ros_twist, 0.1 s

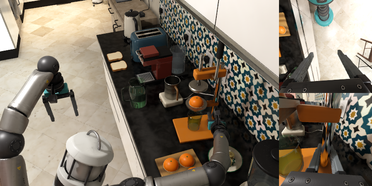R 407 -711 77, 89 -33 -32, -35 -94 0, 24. L 339 -2 366, 0 0 -100, 0 100 0, 80. Camera -444 -113 1060, 75 -19 -64, -28 -96 -5

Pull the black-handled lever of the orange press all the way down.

right_twist: {linear: {x: -0.003, y: 0.112, z: 0.000}, angular: {x: 0.00, y: 0.00, z: 0.00}}
right_gripper: {position: 0.014}
left_twist: {linear: {x: 0.000, y: 0.000, z: 0.000}, angular: {x: 0.00, y: 0.00, z: 0.00}}
left_gripper: {position: 0.080}
